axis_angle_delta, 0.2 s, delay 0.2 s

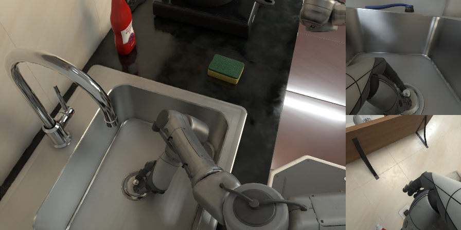R 626 -180 1184, 84 51 -17, 54 -79 29, 104, tips 9 -10 133, 25 112 135, 7 113 135, -11 113 131. L 726 293 752, 61 13 -78, 21 -98 1, 5, tips 16 -37 133, 17 -68 135, 7 -48 68, -11 -46 60. Camera 530 525 1588, 18 -49 -85, -94 -34 0

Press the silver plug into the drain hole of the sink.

right position: 0.3 0.1 -0.1; rotation: -0.89 0.44 0.08 0.1
left position: 0.0 0.3 -0.4; rotation: 0.00 0.97 -0.24 0.9; gripper: 0.0; thumb: 0.1 -1.3 -0.4; index: 0.2 1.5 -0.4; middle: 0.0 0.0 0.0; ring: 0.0 0.1 0.1
